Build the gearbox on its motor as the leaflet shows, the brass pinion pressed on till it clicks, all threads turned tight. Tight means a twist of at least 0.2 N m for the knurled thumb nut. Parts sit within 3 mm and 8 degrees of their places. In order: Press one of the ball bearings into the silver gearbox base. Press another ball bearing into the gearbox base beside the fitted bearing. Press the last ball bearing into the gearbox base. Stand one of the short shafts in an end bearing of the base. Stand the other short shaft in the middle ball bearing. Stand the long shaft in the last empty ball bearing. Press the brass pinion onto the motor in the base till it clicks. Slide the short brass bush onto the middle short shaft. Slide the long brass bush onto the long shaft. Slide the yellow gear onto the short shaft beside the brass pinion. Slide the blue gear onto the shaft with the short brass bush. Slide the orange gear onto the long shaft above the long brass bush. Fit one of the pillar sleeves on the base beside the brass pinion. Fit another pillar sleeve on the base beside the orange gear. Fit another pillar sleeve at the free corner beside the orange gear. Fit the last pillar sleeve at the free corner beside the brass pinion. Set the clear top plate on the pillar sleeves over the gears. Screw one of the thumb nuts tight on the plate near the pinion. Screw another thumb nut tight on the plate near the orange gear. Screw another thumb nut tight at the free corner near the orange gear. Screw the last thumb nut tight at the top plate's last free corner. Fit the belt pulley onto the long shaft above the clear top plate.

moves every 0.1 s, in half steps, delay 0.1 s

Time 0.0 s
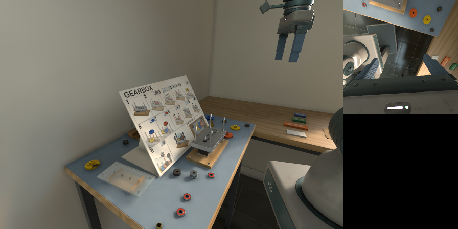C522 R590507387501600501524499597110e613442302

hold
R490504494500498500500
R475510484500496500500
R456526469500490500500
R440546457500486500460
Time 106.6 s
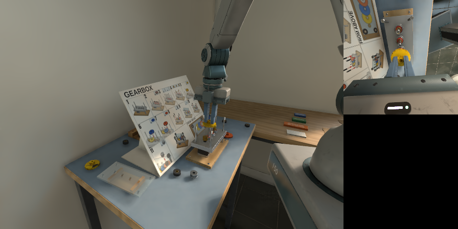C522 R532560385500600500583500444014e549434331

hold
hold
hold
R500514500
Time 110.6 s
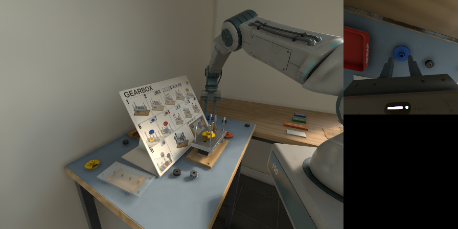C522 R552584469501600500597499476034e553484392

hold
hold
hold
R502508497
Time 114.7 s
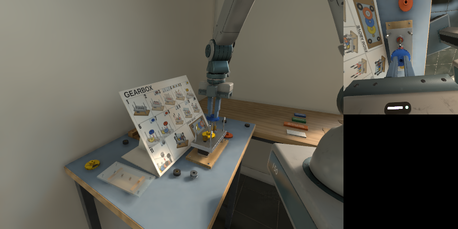C522 R537558391500600500583500444014e551434334

R499504502
hold
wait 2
R501502498
R501506498
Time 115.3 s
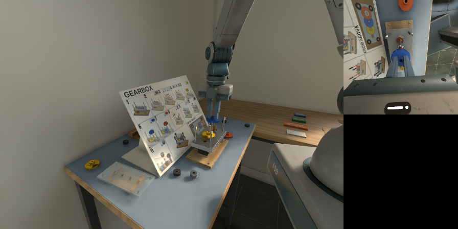C522 R537559392500600500583500444014e550434335

R500508500
R500508500
R500508500
R500508500
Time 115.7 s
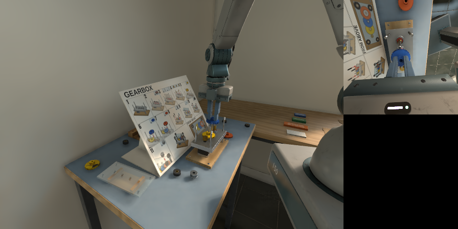C522 R537560391500600500583500445014e550435335

hold
hold
hold
R501512498
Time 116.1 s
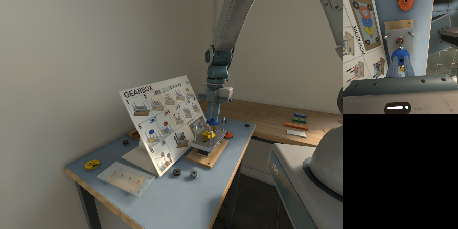C522 R537561391500600500583500444014e549435336

R501524498
R500534500
R499532502
R500528500
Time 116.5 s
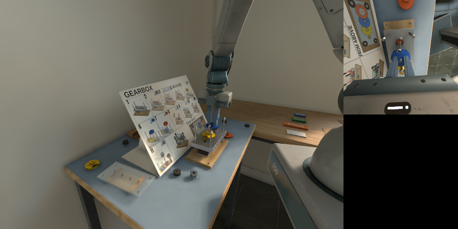C522 R537566391500600500583500444014e547437339

R500518500
hold
R500502500
hold
hold
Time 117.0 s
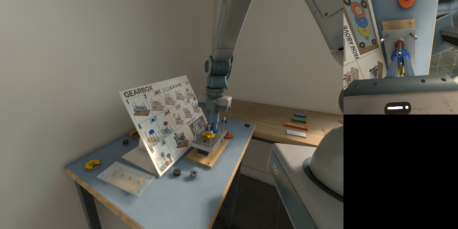C522 R537570391500600500583500445014e545439341

R500500500500500500511
hold
hold
hold
R500488500500498500500
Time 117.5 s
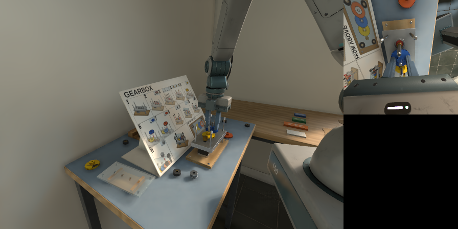C522 R537570391500600500583500445025e545439341

R502468501500494500500
R507442507500486500509
R517418518500476500500
R538424536500468500500
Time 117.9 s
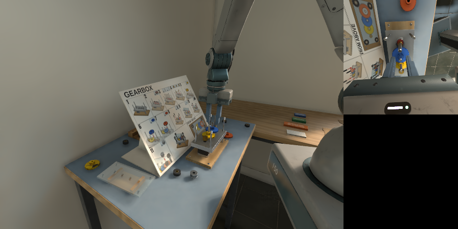C522 R537562392500600500587500450025e549436338

R559456559500464500500
R574502574500464500500
R575536576500464500500
R568562568500464500500
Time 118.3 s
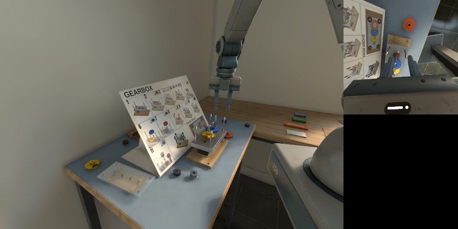C522 R550555404500600500596500473034e557434340

R559580557500464500500
R545594545500466500500
R530600531503466499500
R516590515503472499500
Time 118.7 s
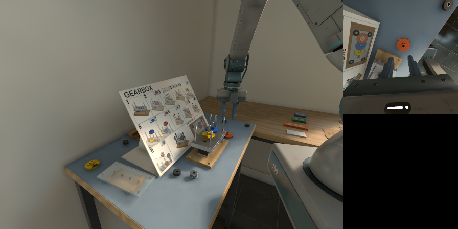C522 R561572415500600499600500498034e557443359

R508566505500480500500
R503538502500490500500
R501518503502496501500
R498508499
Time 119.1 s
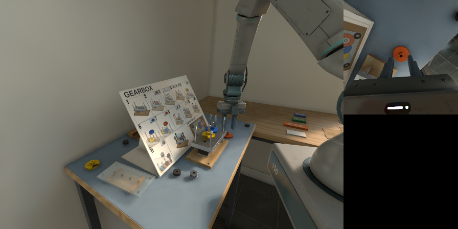C522 R562584417500600500599500510034e559451370

hold
R500500500
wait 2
R503508499
R503516499
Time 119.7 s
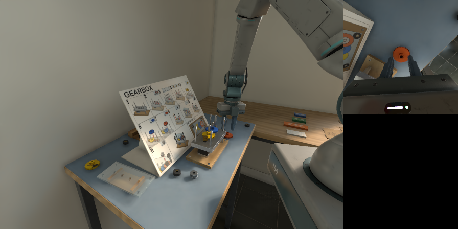C522 R562585417500600500599500511034e559451371

R503522499
R500522500
R500518500
R500512500
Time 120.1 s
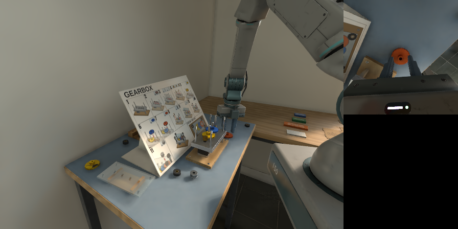C522 R563589417500600500599500510034e559453373

hold
hold
hold
R500500500500500500466
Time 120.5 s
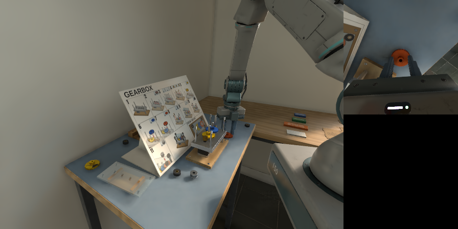C522 R563590417500600500599500511034e559454374

hold
hold
hold
R500490500
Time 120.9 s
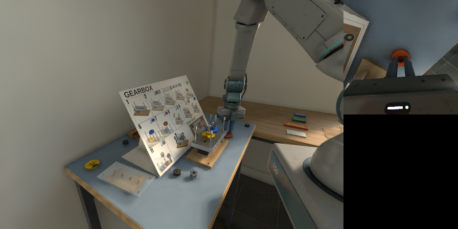C522 R563590417500600500599500511015e559454374

R498472499500504500500
R497446498500514500500
R496422495500526500500
R489406491498532499500
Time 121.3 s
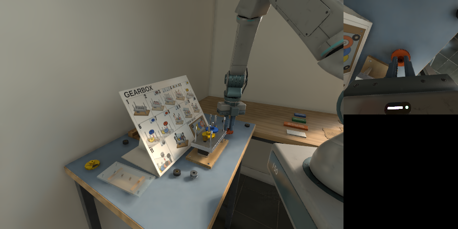C522 R562583417499600500600500504015e559451371

R484398485498536499500
R474400478500536500500
R466406468500536500500
R453416458498538499500
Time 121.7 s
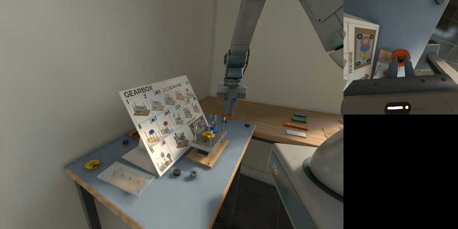C522 R558563413500600501598501479015e557441355

R441428451498538499500
R436450445498536499500
R436478445500534500500
R450504456500528500500
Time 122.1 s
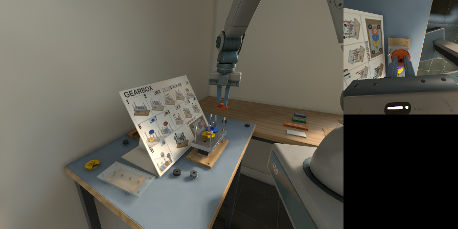C522 R547550403500600500589500455015e556433339

R472524477500518500500
R492526495
R500518500500504500500
R500508500
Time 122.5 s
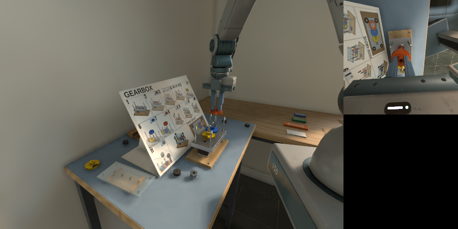C522 R541553398500600500584500445015e553433336

hold
hold
R500500500
hold
hold
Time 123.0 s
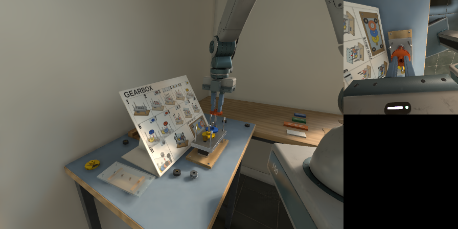C522 R541554398500600501583500444015e553434336

R500504500
R502508501
R503508499
R500508500
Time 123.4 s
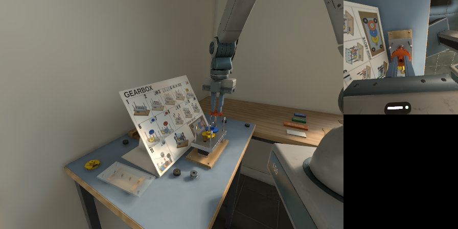C522 R541555398500600501583500444015e552434337

R500508500
R500506500
hold
hold
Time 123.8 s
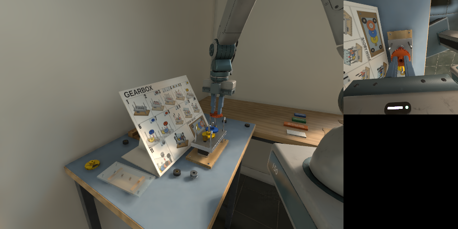C522 R541557398500600500583500444015e552435337

hold
R500514500
R500530500
R500544500
R500544500
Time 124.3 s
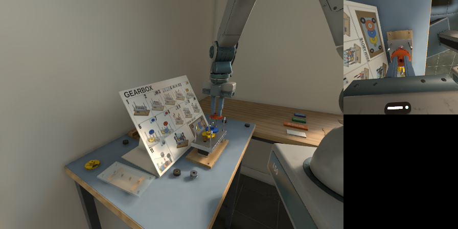C522 R542559398500600500583500444015e550436339

R500536500
R500524500
R500512500
hold
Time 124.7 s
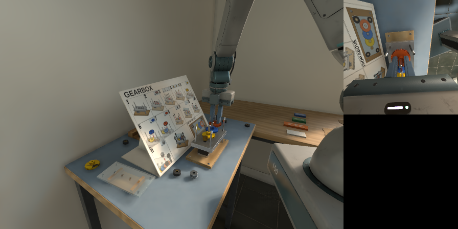C522 R541567398500600500583500444015e547439344

hold
R500502500500500500510
hold
hold
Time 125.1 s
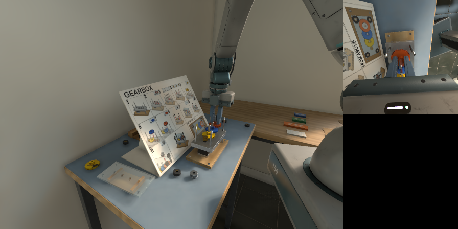C522 R541567398500600500583500444023e547439344

R500486500
R500466500
R492438502
R483416504500500500506
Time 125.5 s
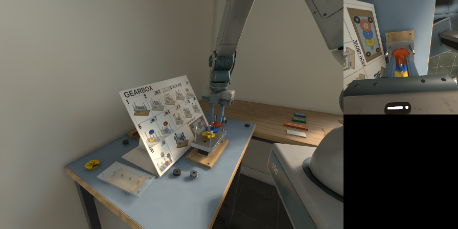C522 R541564398500600501583500444025e548438342

R463408510
R443412515
R422420521
R414424523
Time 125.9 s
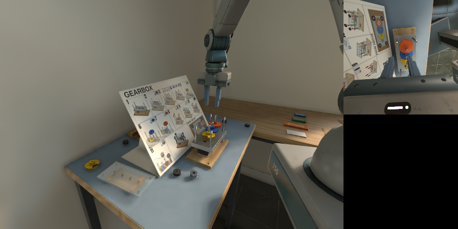C522 R535547400500600501583500444031e552433333

R412428522
R411430524
R408436524499500502500
R406440525e453526510
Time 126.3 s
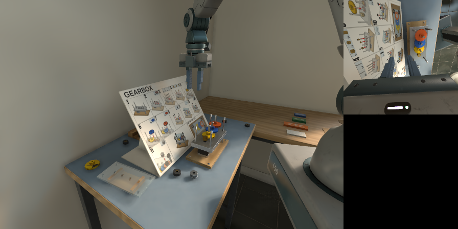C522 R517532405501600501583500444031e548435332

R402448527
R397456527
R393470526
R392482528
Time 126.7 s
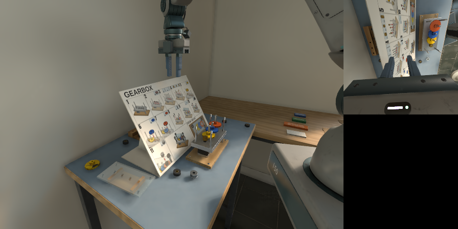C522 R497520410500600500583500444031e538441335

R389500529
R388516526
R398538518
R413562506
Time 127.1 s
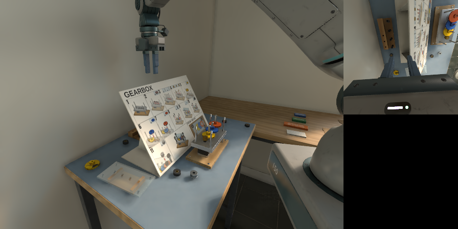C522 R474519415500600500583500444031e526454344

R437586495
R462602485
R482610484
R495612490500500500500
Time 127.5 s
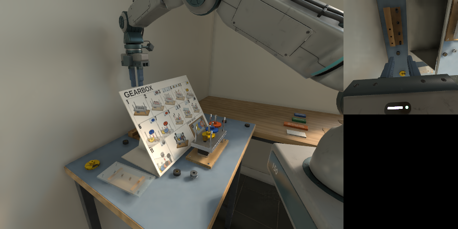C522 R461536415500600500583500444031e517467348

R499612497
R500608500
R500596500
R500582500
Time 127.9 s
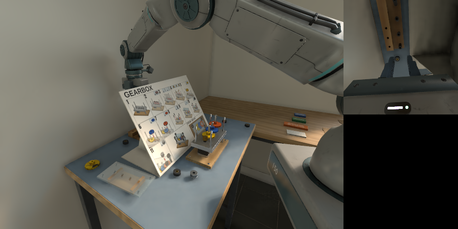C522 R460558413500600500583500444031e513474348

R500566500
R502550501
R500532500
R500516500
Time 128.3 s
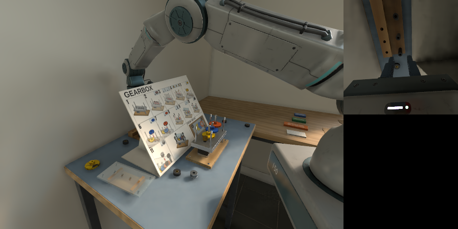C522 R460573413500600500583500444031e510480350

R500506500
hold
hold
R500502500
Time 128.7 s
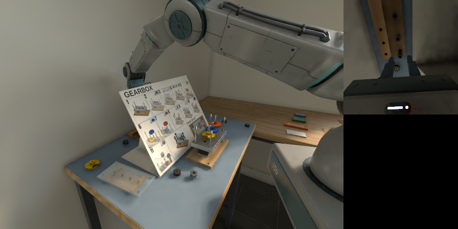C522 R460575413500600500583500444031e510481350

R498510499
R497522498
R497528498
R497528501
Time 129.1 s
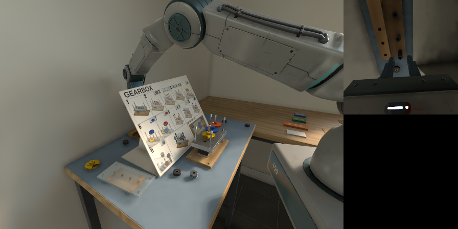C522 R459578413500600500583500444031e509482351

R499520502
R500514500
R500506500
hold
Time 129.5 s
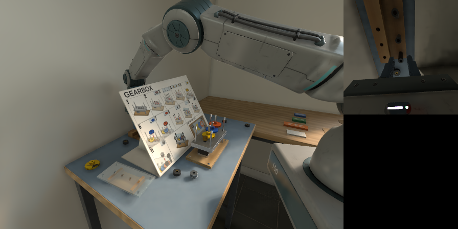C522 R459582413500600500583500444031e509485351

R500500500500500500469
hold
hold
hold
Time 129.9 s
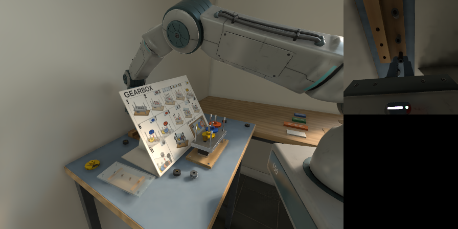C522 R459582413500600500583500444012e508485351

R500496500
R500480500
R502458501
R502438501
R500426500e508468484
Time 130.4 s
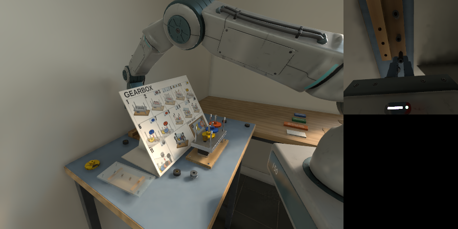C522 R459577413500600500583500444012e509483351

R498410499
R498396499
R503386499
R504384500
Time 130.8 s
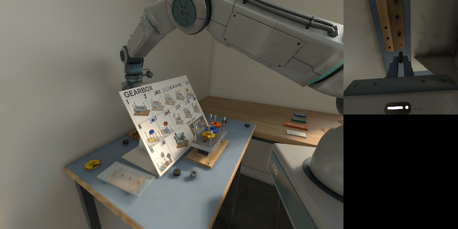C522 R459558413500600500583500444012e512475348

R510384499
R518386497
R527386496
R532386494
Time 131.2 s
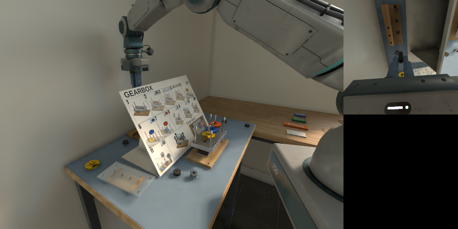C522 R462534413500600500583500444012e517466346

R541392484
R553404470
R566426452
R580450442
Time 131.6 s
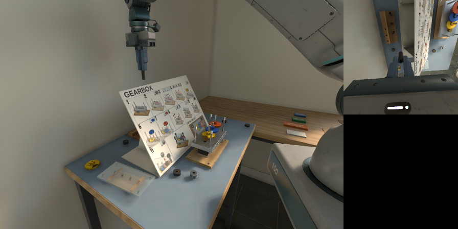C522 R471513409500600500583500444012e525454341

R588488437
R591522440
R589550446
R585564450
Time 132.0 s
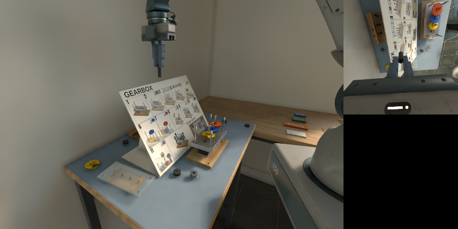C522 R489512396500600500583500444012e539439329

R582572453
R579576455
R576578459
R574582459
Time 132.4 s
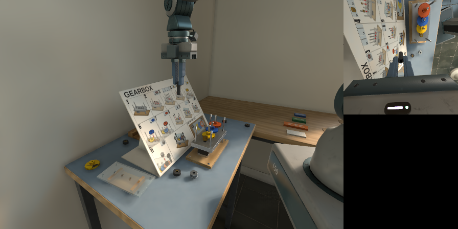C522 R505527387500600500583500444012e551432323

R567584462
R557580467
R537566479
R521548490
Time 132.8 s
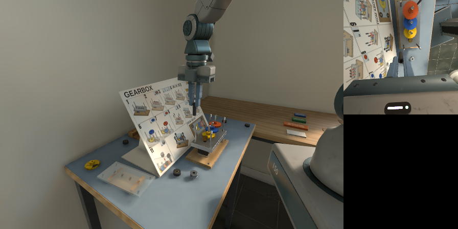C522 R518544380500600500583500444012e555430322

R509526497
R504512498
hold
hold
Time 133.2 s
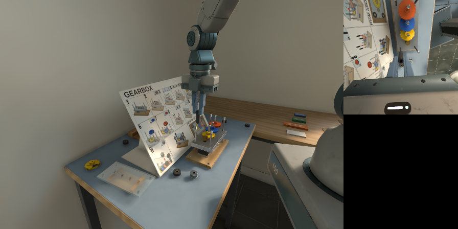C522 R520549379500600500583500444012e553431323

R499500502
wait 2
R497502498
R494504494
R493506493
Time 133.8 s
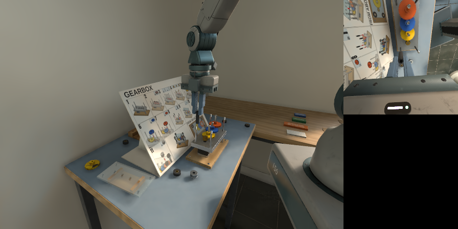C522 R520549379500600500583500444012e552431323

R494508494
R496510495
R498510499
R500510500
